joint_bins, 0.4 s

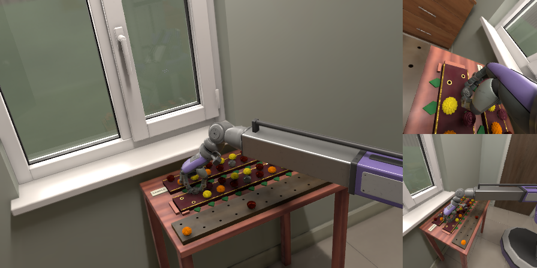R joints -40 91 306 23 -61 -40, 670 616 35, 0 0 -100, 28 96 0, 25, tips 16 27 122, 24 66 123, 7 67 123, -7 29 64, -17 31 57. Torso joints 467. Camera -427 711 804, 88 -11 -46, -19 -97 -12

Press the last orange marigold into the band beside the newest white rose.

123 134 119 124 124 136 119 127 120 128 128 137 127 128 137 128 127 129 136 127 128 134 128
